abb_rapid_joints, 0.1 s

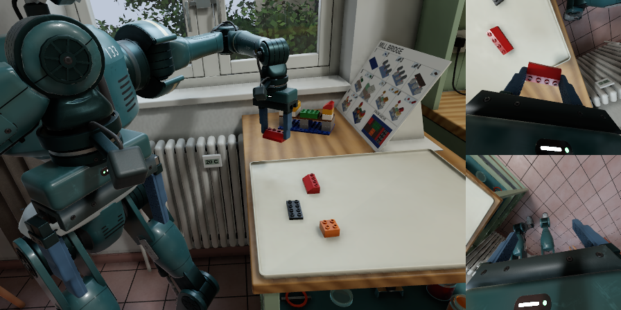R joints 77 44 -57 119 -86 116 -106, 376 -178 1075, 0 0 -100, 0 -100 0, 110. L joints 91 91 -93 129 -91 88 -62, 312 369 976, 0 0 -100, -98 18 0, 62. Torso joints 418. Base. Camera 636 -314 1315, -50 73 -47, 84 53 -9
T_ROB_R: MoveAbsJ [77.3,43.8,-56.6,119.3,-86.0,115.8,-106.2], vmax, fine, tool0;
T_ROB_R: g_MoveTo 110.0;
T_ROB_L: MoveAbsJ [90.9,91.2,-92.7,129.4,-91.1,88.5,-62.0], vmax, fine, tool0;
T_ROB_L: g_MoveTo 62.4;
Set_torso [417.5];
Set_base [0.0,0.0,0.0];

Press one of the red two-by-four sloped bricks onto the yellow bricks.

T_ROB_R: MoveAbsJ [77.4,43.7,-56.5,119.3,-85.9,115.9,-106.1], vmax, fine, tool0;
T_ROB_L: MoveAbsJ [92.7,98.4,-92.8,125.8,-90.4,90.3,-55.3], vmax, fine, tool0;
T_ROB_L: g_MoveTo 52.4;
Set_base [-0.1,0.1,0.0];
